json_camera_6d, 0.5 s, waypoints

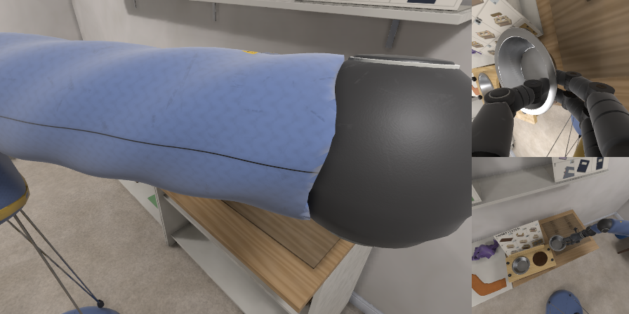R -16 -34 887, -21 38 90, 34 89 -30, 0, tips 0 -10 175, 15 8 177, -15 9 177. Base. Camera 685, 0 -83 -56
{"arm": {"position": [-0.016, -0.034, 0.887], "rotation": [0.917, -0.238, 0.321, 0.337, 0.892, -0.301], "gripper": 0.000, "thumb": [0.000, -0.010, 0.175], "index": [0.015, 0.008, 0.177], "middle": [-0.015, 0.009, 0.177]}, "base": [0.000, 0.000, 0.000]}

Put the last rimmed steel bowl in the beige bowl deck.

{"arm": {"position": [-0.127, -0.153, 0.903], "rotation": [0.825, -0.325, 0.463, 0.492, 0.815, -0.305], "gripper": 0.000, "thumb": [0.000, 0.011, 0.164], "index": [0.015, -0.008, 0.170], "middle": [-0.015, -0.009, 0.169]}, "base": [0.000, 0.000, 0.000]}
